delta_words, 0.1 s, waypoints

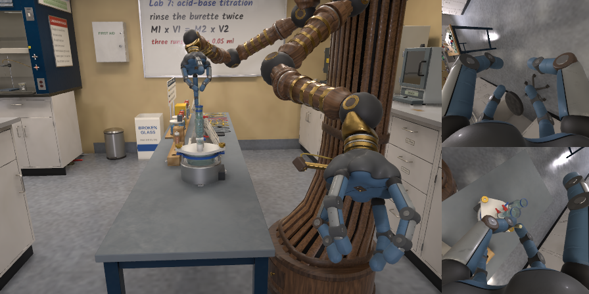R -95 132 1359, 14 75 -65, -98 0 -21, 1, tips 0 -10 179, 116 0 177, 0 11 178, -116 0 177. L 221 304 431, -22 67 -71, -62 46 64, 70, tips 0 45 179, 45 0 179, 0 -45 179, -45 0 179. Base. Camera 522, 0 28 96, 100 1 0

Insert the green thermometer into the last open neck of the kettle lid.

R right 1 down 28 near 1 tipaway 0 close 1t500509495i500500500m500488493r500500500 L up 1 away 1 open 1t500500500i501500500m500500500r500500500 B500500501
